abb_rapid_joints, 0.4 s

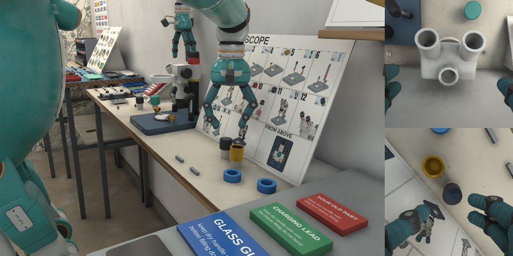R joints 61 70 -64 98 -98 79 75, 449 -332 93, -1 -1 -100, -82 57 0, 44, tips 0 -31 145, 12 30 146, -12 30 147. L joints 92 39 -77 61 -86 88 130, 580 151 202, 0 0 -100, 2 100 0, 114, tips 0 66 145, 12 -65 147, -12 -65 147. Torso joints 487. Base. Camera 34 -898 305, 46 83 -31, 87 -49 0
T_ROB_R: MoveAbsJ [61.2,70.3,-63.6,98.1,-97.9,79.1,75.4], vmax, fine, tool0;
T_ROB_R: g_MoveTo 43.7;
T_ROB_R: Set_thumb [0.0,-30.8,145.4];
T_ROB_R: Set_index [11.5,29.9,146.5];
T_ROB_R: Set_middle [-11.5,30.2,146.5];
T_ROB_L: MoveAbsJ [92.4,39.4,-76.8,61.3,-86.1,87.6,129.8], vmax, fine, tool0;
T_ROB_L: g_MoveTo 114.0;
T_ROB_L: Set_thumb [0.0,66.1,145.4];
T_ROB_L: Set_index [11.5,-65.0,146.9];
T_ROB_L: Set_middle [-11.5,-64.9,147.1];
Set_torso [486.8];
Set_base [0.0,0.0,0.0];

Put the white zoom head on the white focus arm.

T_ROB_R: g_MoveTo 44.1;
T_ROB_R: Set_index [11.5,30.4,146.2];
T_ROB_R: Set_middle [-11.5,29.9,146.5];
T_ROB_L: MoveAbsJ [88.2,37.8,-78.2,60.9,-88.4,82.5,129.2], vmax, fine, tool0;
T_ROB_L: g_MoveTo 114.2;
T_ROB_L: Set_thumb [0.0,65.8,145.4];
T_ROB_L: Set_index [11.5,-64.5,146.7];
T_ROB_L: Set_middle [-11.5,-64.4,146.9];
